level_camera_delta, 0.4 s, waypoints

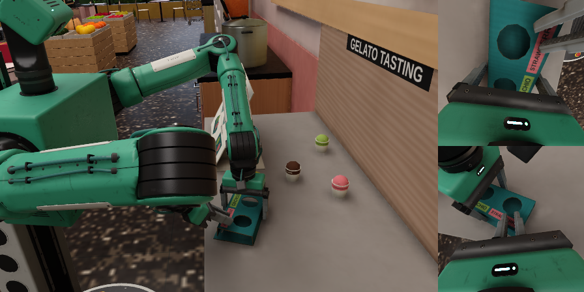R -7 576 734, 73 64 25, 33 0 -94, 15. L 47 610 803, 2 100 -1, -96 2 29, 104. Base. Camera 631, -2 44 90, 100 4 0

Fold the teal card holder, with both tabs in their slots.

R500501500500500500500 L500500500500500501501
